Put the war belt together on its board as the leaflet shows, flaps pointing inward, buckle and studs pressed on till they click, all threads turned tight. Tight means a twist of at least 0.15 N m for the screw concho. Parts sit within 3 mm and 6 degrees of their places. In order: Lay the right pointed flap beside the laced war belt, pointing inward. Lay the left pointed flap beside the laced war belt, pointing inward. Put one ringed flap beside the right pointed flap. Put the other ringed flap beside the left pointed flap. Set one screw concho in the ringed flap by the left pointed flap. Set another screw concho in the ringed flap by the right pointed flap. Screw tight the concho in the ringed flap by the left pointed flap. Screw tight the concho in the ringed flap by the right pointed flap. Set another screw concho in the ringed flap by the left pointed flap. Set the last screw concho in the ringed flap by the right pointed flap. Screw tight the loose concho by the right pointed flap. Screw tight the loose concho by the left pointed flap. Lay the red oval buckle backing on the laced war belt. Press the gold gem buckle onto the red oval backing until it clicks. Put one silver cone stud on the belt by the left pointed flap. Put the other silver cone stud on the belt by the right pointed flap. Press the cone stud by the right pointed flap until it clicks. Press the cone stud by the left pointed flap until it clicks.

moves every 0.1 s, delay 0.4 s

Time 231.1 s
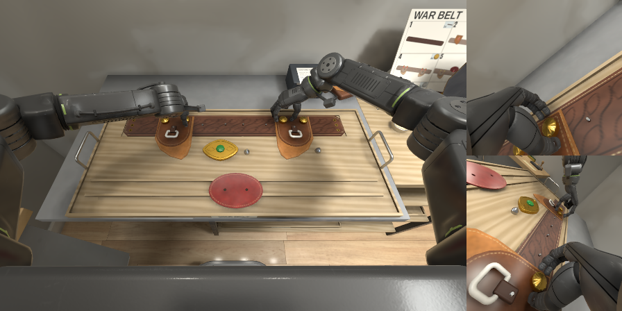C558 R539631370500600497400500499031t513517605i520561606m506561606r492533555l482533550e583569306 L456631371501600503527503404032t513484605i520439606m505439605r492467555l482467550e404564304 E500558

Rt500501500i500497499m500497499 Lt500495500i500501500m500500499
Rt500506498i499496498m499495498r500501500 Lt500497499i499504499m500503499
R501499499500505500500t501512497i498493498m499492498r500501498l500500498 L500500498500504501500t500492498i498507498m500506498r500499499l500500499
R500499499500514500500t501515496i498491498m499490497r500500497 L500500499500514500500t501487496i498510497m500509497r500500497l500500498
R500499499501523500500r500500498l501500498 L500500498500523500500t501486496i498510497
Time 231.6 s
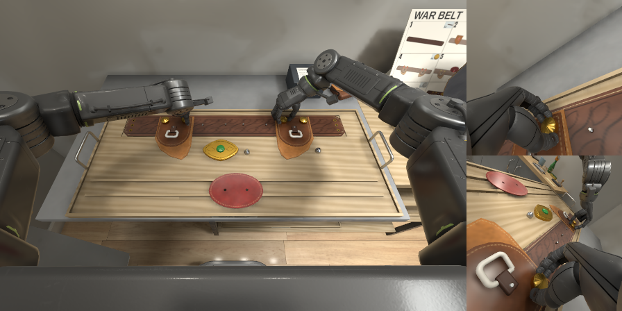C558 R539631370500600499401500485022t513521605i521554606m506557606r492533555l482533550e581569307 L457631371501600500540499409022t513478605i521445606m505443606r492467555l482467550e406565306 E500558

R501499499501529500500i499491497r500500498l501500498e525495487 L500499498500528500500l501500498e485494493
R501499499501531501500r500500498 L500499498500531500500r500500498l501500498
R501499499500532501500t500514496r500500498l500500498 L499499499500532500500t500487496r500500498
R501499499500532501500r500500498l500500498 L500499499500532500500r500500498l500500498
R501499499500532501500 L500499499501532499500
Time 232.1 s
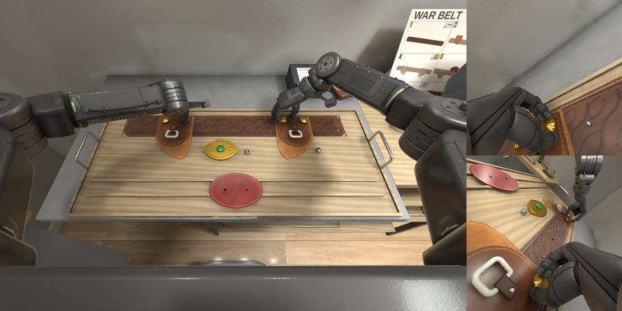C558 R539631370501600500400501505019t513522604i520553606m505556606r492534552l482533547e587569304 L457631371500600499521499402020t514477604i520446606m505444605r492467553l482467548e403564304 E500558

R501499499500532500500r500500498l500500498e513485494 L499499499501532499500t499486496r500500498l500500498e492490496
R501499499500532500500 L499499498500532499500
R502499499501532500500 L499499498500531500500
R502499498501532501500 L500499499500531500500
R502499498501531501500m500491496r500501499l500501499 L500499499501531500500t499487496r500499499l500499499
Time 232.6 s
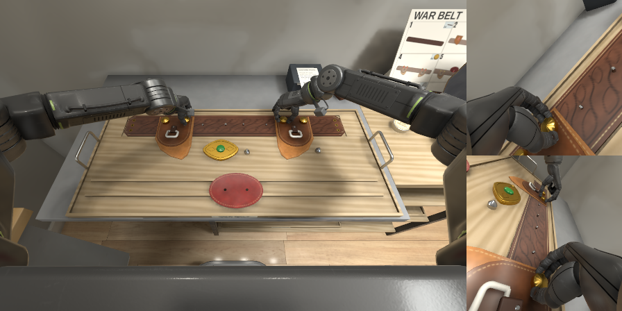C558 R539632370501600499412501548019t513523604i521553605m505556606r492534549l482533545e595565300 L457631371500600499477499403020t514477604i520446606m505444605r492467550l482467545e398562301 E500558

R501499498500531501500 L499499499501532500500
R501499498500532500500 L499499499501532499500
R501499498500532500500 L499499500500532499500
R501499499501532500500t500512496r500501499l500501500e495506503 L500499499500532499500i499509497r499499499l500499499
R502499499501532500500 L500499499501532499500
